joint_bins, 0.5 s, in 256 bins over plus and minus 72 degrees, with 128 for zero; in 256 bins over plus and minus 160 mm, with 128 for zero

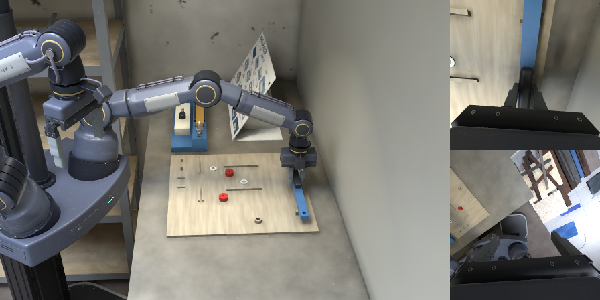R joints -19 8 3 64 -21 115 15, 381 -230 520, 0 0 -100, 0 -100 0, 110. L joints 21 68 -14 34 -5 70 96, 624 465 41, -1 0 -100, 87 49 0, 26. Torso joints 594. Base. Camera 1055 -919 1138, -37 74 -56, 89 45 0

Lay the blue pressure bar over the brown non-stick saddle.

128 128 128 128 128 128 128 255 124 95 129 183 122 107 130 40 128 128 128 128
